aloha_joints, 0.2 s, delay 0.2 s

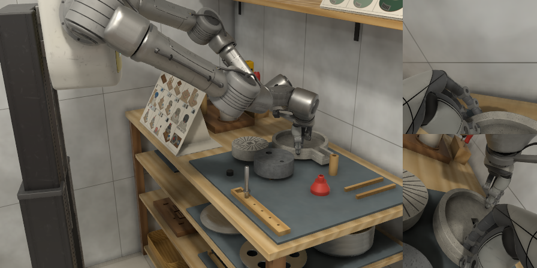R joints 57 5 -64 49 68 -41 -21, 704 106 855, 0 0 -100, 41 91 0, 6, tips 17 39 134, 24 61 136, 8 62 134, -11 45 61. L joints 65 33 -110 62 37 -50 147, 794 268 855, 25 -17 -95, -57 -82 0, 6, tips 17 -38 134, 30 -61 135, 5 -60 134, -11 -44 64. Torso joints 889. Base. Camera 148 -1299 1520, 14 92 -37, 99 -17 -3
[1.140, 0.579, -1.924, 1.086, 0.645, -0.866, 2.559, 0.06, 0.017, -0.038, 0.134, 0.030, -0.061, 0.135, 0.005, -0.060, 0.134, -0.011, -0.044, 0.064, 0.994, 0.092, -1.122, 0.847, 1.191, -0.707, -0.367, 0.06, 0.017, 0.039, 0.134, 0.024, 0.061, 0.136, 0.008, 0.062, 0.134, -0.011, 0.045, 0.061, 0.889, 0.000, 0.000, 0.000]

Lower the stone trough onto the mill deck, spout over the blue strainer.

[1.158, 0.606, -1.913, 1.141, 0.645, -0.895, 2.561, 0.00, 0.022, -0.079, 0.111, 0.021, -0.040, 0.125, 0.005, -0.042, 0.123, -0.011, -0.045, 0.061, 0.986, 0.130, -1.124, 0.935, 1.144, -0.732, -0.298, 0.00, 0.021, 0.079, 0.112, 0.021, 0.037, 0.124, 0.006, 0.042, 0.123, -0.011, 0.045, 0.061, 0.889, 0.000, 0.000, 0.000]
